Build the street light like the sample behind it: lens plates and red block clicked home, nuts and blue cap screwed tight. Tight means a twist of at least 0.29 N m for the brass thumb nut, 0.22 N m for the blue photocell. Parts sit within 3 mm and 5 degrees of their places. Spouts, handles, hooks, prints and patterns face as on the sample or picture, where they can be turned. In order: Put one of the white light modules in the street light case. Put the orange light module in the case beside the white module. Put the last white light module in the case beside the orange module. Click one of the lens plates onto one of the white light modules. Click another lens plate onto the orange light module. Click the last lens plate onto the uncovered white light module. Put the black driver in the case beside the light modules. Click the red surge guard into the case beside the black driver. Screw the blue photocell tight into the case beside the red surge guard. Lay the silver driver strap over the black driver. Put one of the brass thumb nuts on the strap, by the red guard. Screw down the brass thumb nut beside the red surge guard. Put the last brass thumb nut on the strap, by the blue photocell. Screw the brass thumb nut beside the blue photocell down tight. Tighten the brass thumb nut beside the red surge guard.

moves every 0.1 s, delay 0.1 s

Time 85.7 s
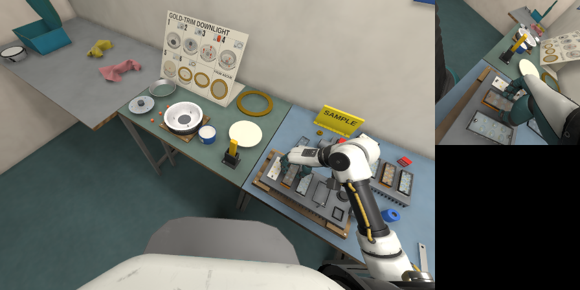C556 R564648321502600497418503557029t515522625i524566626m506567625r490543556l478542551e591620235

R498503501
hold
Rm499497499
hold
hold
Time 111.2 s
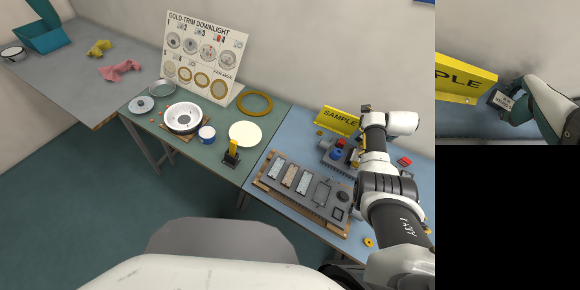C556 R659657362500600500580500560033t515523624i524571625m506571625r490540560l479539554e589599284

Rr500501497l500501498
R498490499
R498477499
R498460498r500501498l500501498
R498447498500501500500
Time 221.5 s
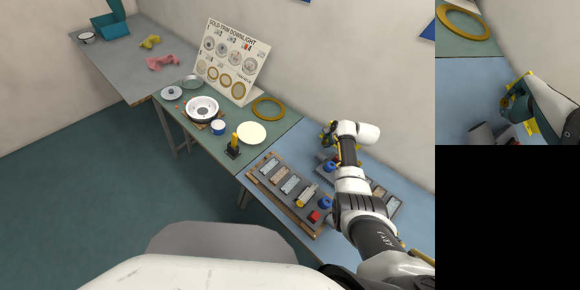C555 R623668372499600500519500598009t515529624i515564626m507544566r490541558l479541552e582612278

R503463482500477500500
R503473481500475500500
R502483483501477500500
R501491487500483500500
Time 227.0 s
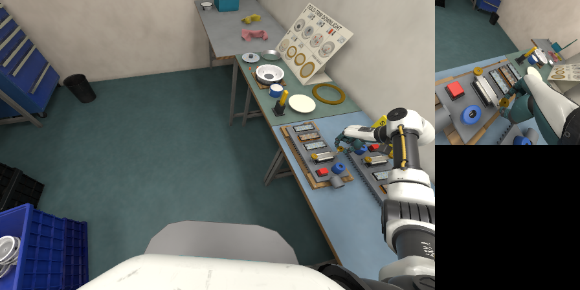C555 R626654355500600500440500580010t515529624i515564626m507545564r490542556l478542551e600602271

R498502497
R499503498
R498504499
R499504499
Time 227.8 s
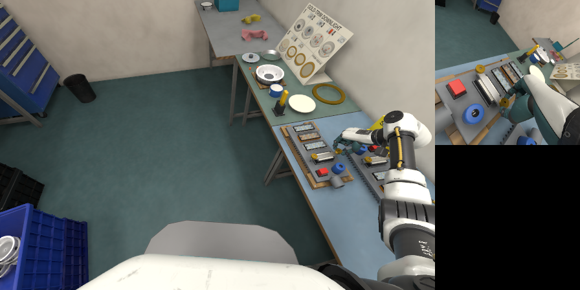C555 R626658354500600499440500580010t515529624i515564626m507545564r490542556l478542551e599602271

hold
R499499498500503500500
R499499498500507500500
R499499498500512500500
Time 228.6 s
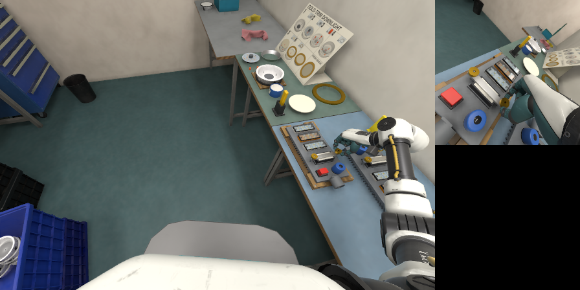C555 R626658354500600499461500592010t515530624i515564626m507545563r490543556l478542551e599606264

R499499498500519500500
R499499498500520500500
R499499498500521500500
R499499499500522500500
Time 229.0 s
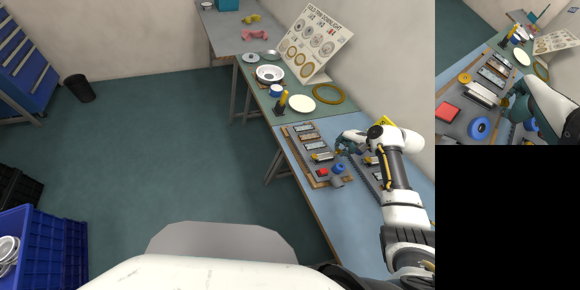C555 R626658354500600500483500598010t515530624i515564626m507546563r490543556l478542551e599609259

R499499499500522500500
R498499498500523499500
R498499498500522499500
R499499499500515500500
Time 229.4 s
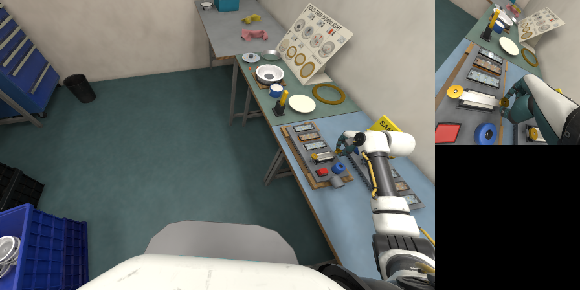C555 R626658354500600500513500599010t515530624i515564626m507546563r490543556l478542551e596613256

R499499499
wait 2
Rt501504500i501495499
Rt499500500i500499500
Rt500498500i500502500
Rt500496500i500504500
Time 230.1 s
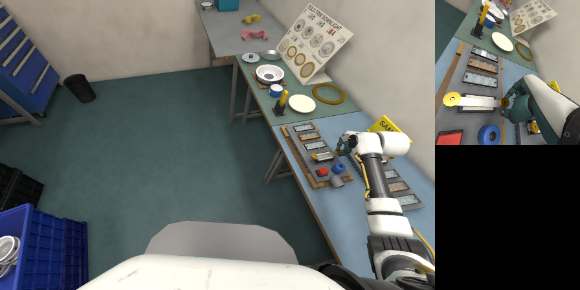C555 R626658354500600500522500598011t515529624i515565626m507546563r490543556l478542551e594614255

Rt501493500i500506500m500500502r500499502l500499501
Rt500495500i500506500m500499506r501497503l501498505
Ri500503500r500498506l501499504
Rm499500506r500499504l501498504
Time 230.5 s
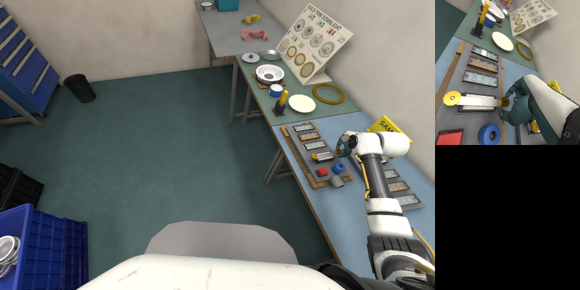C555 R626658354500600499522501598020t515523624i515572626m507545568r490540559l478540554e594614255

Ri500499500m499499505r500500503l500499504
Rm499500502r500500502l500499504
Rm500500502r500500502
Rm500500502r500500502l501500502
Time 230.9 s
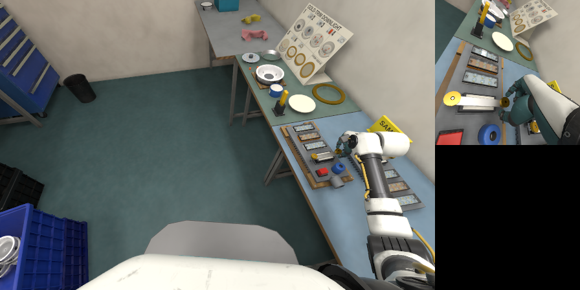C555 R626658354500600500522501598020t515523624i515572626m506544571r490540563l478539559e594614255

Rr500500502
R499498501r500500502
R500498506m500500501
R500498511m500500501r500500501
R496498512
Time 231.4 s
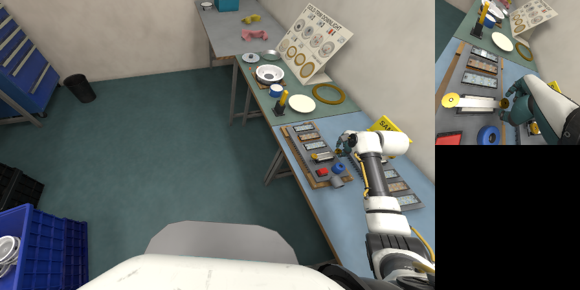C555 R626658356500600500522500598020t515523624i515572626m506544573r490540565l479539560e594614257

R492498510
R492499510
R494499512t503507500
R500498513t503510499
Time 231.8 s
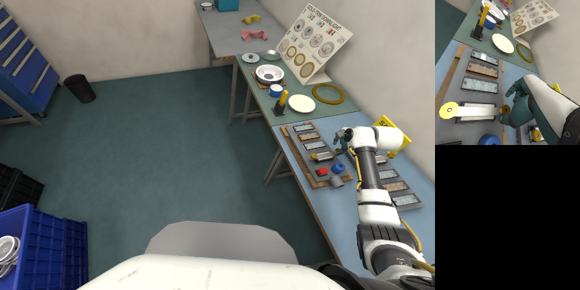C555 R624658360500600499522501598028t513514625i515571626m506544574r490540566l479539560e591615262

R504498513t502513499
R509499510t500516498
R512499506t497516498
R514499499t494512498
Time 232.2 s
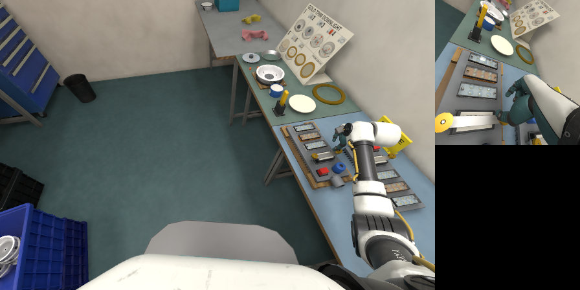C555 R626658363499600499522501598020t522522624i515571626m506544574r490540566l479539560e589614267

R513498493t492506499
R509499488t492500500
R503499486t494496501
R498498486t496492501
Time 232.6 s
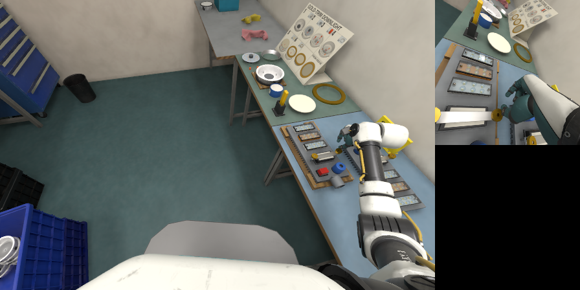C555 R630658361500600500522500598007t513535622i515571626m506544574r490540566l479539560e592612265

R493499487t498489502
R489499490t501487502
R486499494t504486503
R484499499t508487502
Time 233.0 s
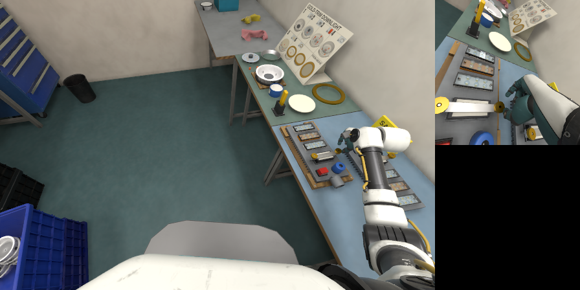C555 R628658358500600500522500598015t506528623i515571626m506544574r490540566l479539560e592613261

R485499504t511491502
R489499509t510497501
R494499512t507501500
R500499511t500505500
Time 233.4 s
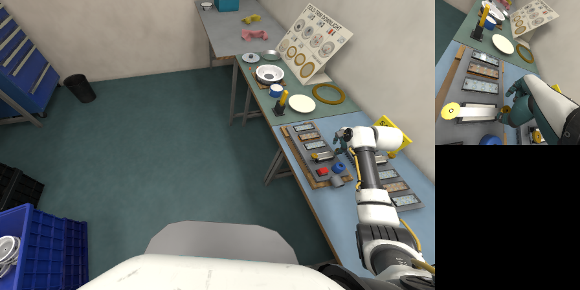C555 R624658360500600500522500598026t517516625i515571626m506544574r490540566l479539560e591615262

R505498510t498506499
R509498506t496507499
R512497504t495509499
R513498498t493509499
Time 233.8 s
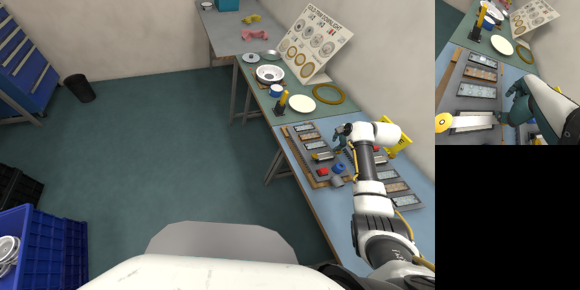C555 R627658363499600499522501598026t523517625i515571626m506544574r490540566l479539560e590613268

R514498495t490511499
R513498490t488512499
R510498488t483511498
R507499486t480510498
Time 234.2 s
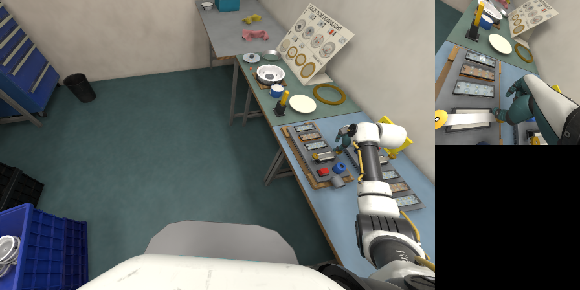C555 R629658362498600500523501597021t530522625i515571626m506544574r490540566l479539560e592613266

R503499486t477507498
R500498487t475503499
R497498490t473499499
R496498495t475494500
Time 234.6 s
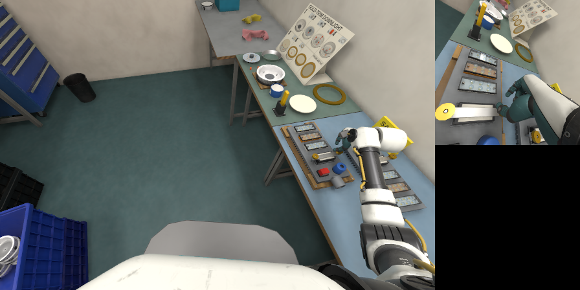C555 R627658358498600500523500597009t526534622i515571626m506544574r490540566l479539560e593614261

R495498499t473491499
R498498504t474489499
R501498507t477489498
R506498508t480490498
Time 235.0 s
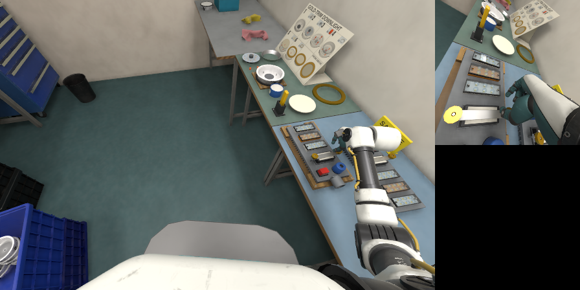C555 R624658360498600500522500597015t514527624i515571626m506544574r490540566l479539560e591615262

R510499507t481493497
R514499504t483496497
R518499501t483500497
R520499496t482504497
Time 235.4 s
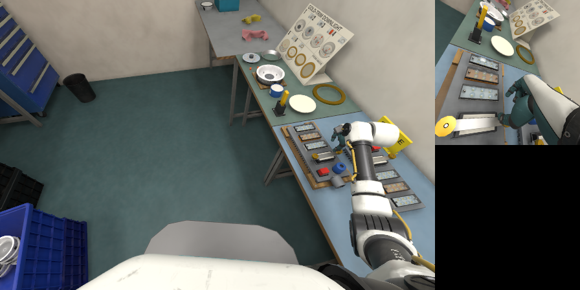C555 R626658364498600500523501597028t516515624i515571626m506544574r490540566l479539560e590614268

R520499492t480507497
R518499487t477509497
R516499484t475510497
R512500482t471509496
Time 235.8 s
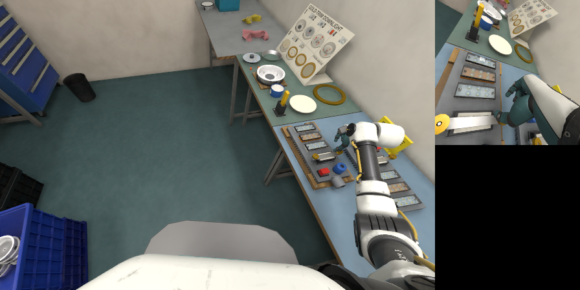C555 R628658362497600500524500597022t524520625i515571626m506544574r490540566l479539560e593613265

R508500482t469507496
R505500485
R502500489t469498497
R500500494t470494497
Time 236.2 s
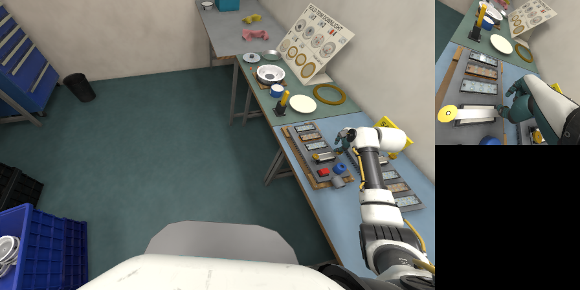C555 R626658359498600501523500597012t521531624i515571626m506544574r490540566l479539560e593614260

R499500498t471492497
R501499504t474493497
R501499510
R501498513t494504498
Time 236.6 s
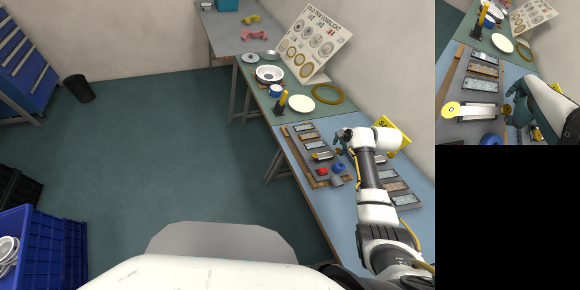C555 R625659361499600499522501597025t494517622i515571626m506544574r490540566l479539560e590615264

R501498512t501506499
R505497508t507509501
R508497505t513510502
R510497500t516510502
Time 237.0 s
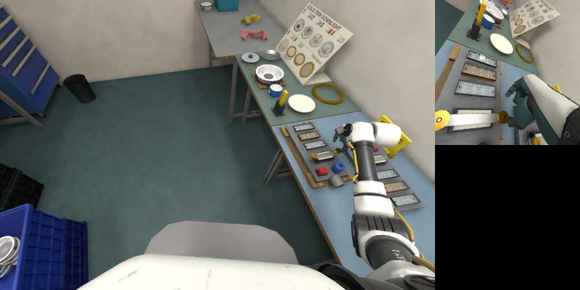C555 R627659363500600499522501598023t492519621i515571626m506544574r490540566l479539560e589614267

R509498495t516508501
R506499490t514506501
R502499488t513503501
R497498487t512499501
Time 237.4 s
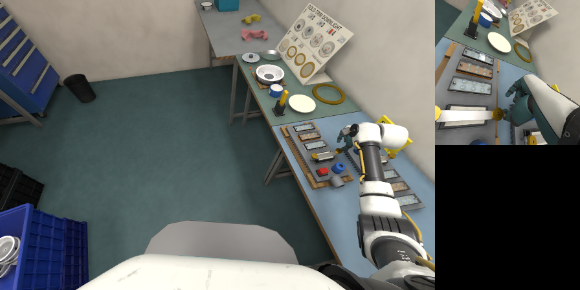C555 R630659361500600500522500598012t510530623i515571626m506544574r490540566l479539560e592612265

R492499488t511496501
R487499491t510492502
R484499494t510488503
R481499499t512487503
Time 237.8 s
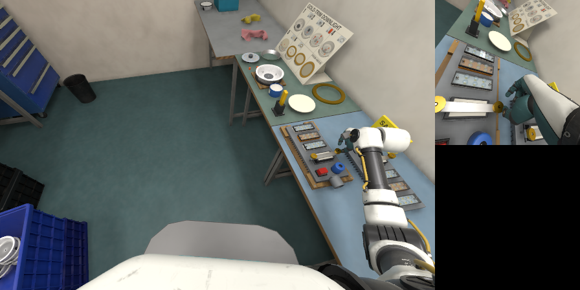C555 R629659358500600500522500598011t511531622i515571626m506544574r490540566l479539560e592613261

R481499504t514490502
R486499510t513497500
R494499513t506501500
R502500512t495504500
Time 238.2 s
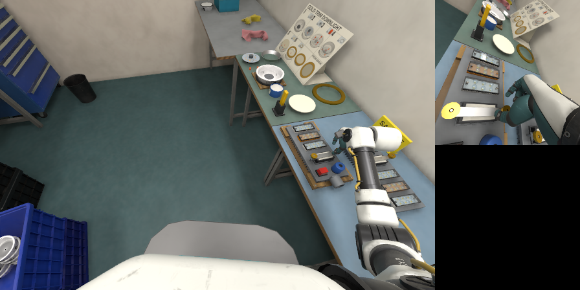C555 R624658360500600500522500598024t524518625i515571626m506544574r490540566l479539560e591615262

R506500510t491504500
R509498506
R511497502t492503499
R513497497t490504499
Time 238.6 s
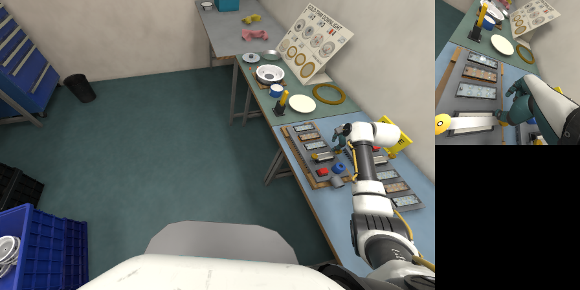C555 R626659364499600499522501598023t523520625i515571626m506544574r490540566l479539560e589614267

R514498493t489504499
R513498488t487501499
R508500484t485496500
R501501483t487490501
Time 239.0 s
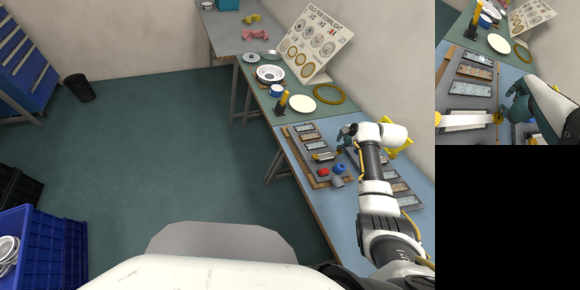C555 R630658362499600500522500597009t517534622i515571626m506544574r490540566l479539560e591612266

R494501485t492486502
R492499490t497487502
Rt504495501
Rt507501501
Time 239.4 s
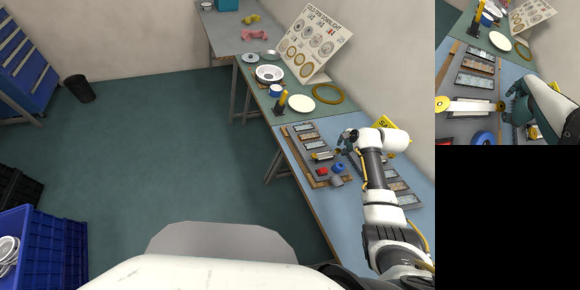C555 R629659358500600500522500598022t507520624i515571626m506544574r490540566l479539560e592613261

Rt507503500
Rt505503500
Rt505503500
R498498500t505504500
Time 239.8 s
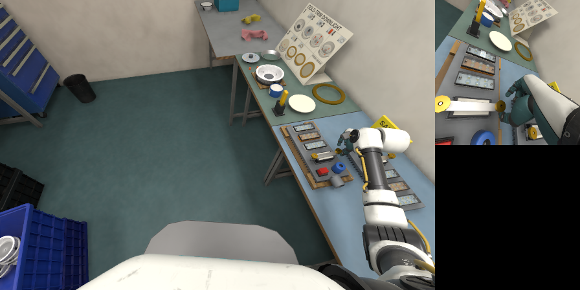C555 R629659358500600499522501598022t513520625i515571626m506544574r490540566l479539560e593613261

R493498499
R489498499
R486499502t505505499
R486498505
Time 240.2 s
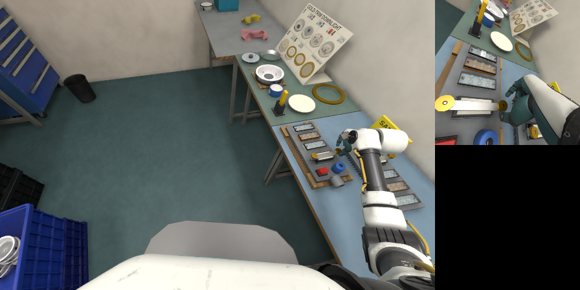C555 R627659357500600499522501598022t513520625i515571626m506544574r490540566l479539560e592614260

R485498502t506506499
R487498496t505507499
R498499489t503505499
R509499487t498499500
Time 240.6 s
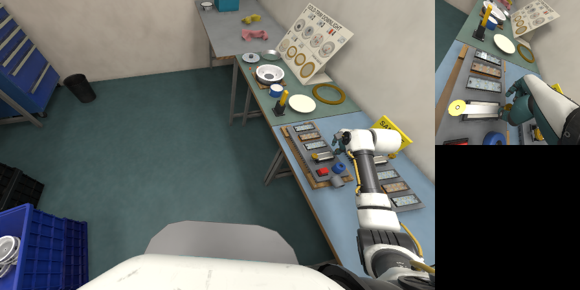C555 R623659356500600500522501598017t519526624i515571626m506544574r490540566l479539560e591616257

R510498491t497497501
R505498495
Rt498498501
R498498500
